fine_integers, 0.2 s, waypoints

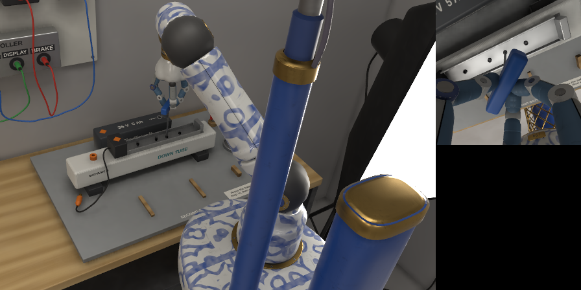R 534 13 1044, 0 -2 -100, -80 -61 1, 9, tips 0 -18 145, 6 8 142, -3 8 141. Base. Camera -475 548 1797, 65 -46 -61, -50 -86 11
53364,1335,104386,27989,-13862,96,873,0,-1833,14477,618,759,14244,-306,843,14121,0,0,0

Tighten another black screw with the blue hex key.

53400,1358,105418,28758,-12191,112,3604,0,1814,11880,-2563,-1485,10546,2618,-1507,10671,-12,14,-1
